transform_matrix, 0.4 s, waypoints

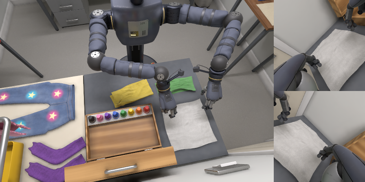R 624 91 82, 5 2 -100, 97 25 6, 67, tips 15 6 124, 24 88 126, 7 88 125, -10 41 66, -21 39 60. L 608 296 82, 5 -1 -100, -98 17 -5, 67, tips 15 -6 124, 24 -87 126, 6 -88 125, -10 -41 66, -22 -39 59. Base. Camera 855 -103 863, -41 5 -91, 14 99 -1
right matrix: -0.248 0.967 0.054 0.624 0.969 0.248 0.015 0.091 0.001 0.056 -0.998 0.082; gripper: 0.067; thumb: 0.015 0.006 0.124; index: 0.024 0.088 0.126; middle: 0.007 0.088 0.125; ring: -0.010 0.041 0.066; little: -0.021 0.039 0.060
left matrix: -0.169 -0.984 0.050 0.608 -0.986 0.168 -0.009 0.296 0.000 -0.051 -0.999 0.082; gripper: 0.067; thumb: 0.015 -0.006 0.124; index: 0.024 -0.087 0.126; middle: 0.006 -0.088 0.125; ring: -0.010 -0.041 0.066; little: -0.022 -0.039 0.059
base: 0.000 0.000 0.000

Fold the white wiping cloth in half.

right matrix: -0.249 0.968 0.013 0.694 0.968 0.249 0.006 0.092 0.003 0.014 -1.000 0.062
left matrix: -0.162 -0.987 0.013 0.677 -0.987 0.162 -0.005 0.298 0.003 -0.013 -1.000 0.061; index: 0.024 -0.088 0.126; little: -0.021 -0.039 0.059
